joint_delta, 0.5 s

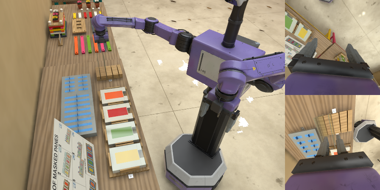R joints 103 101 86 67 -54 -121 -50, 301 -746 188, -1 2 -100, -84 54 2, 26. L joints 152 24 36 76 2 -112 62, 528 221 424, 0 0 -100, 0 100 0, 94. Torso joints 806. Base. Camera 1121 405 1054, -54 -50 -68, -70 72 2

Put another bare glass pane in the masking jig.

R498496494493495505488500 L500500500500500499500500
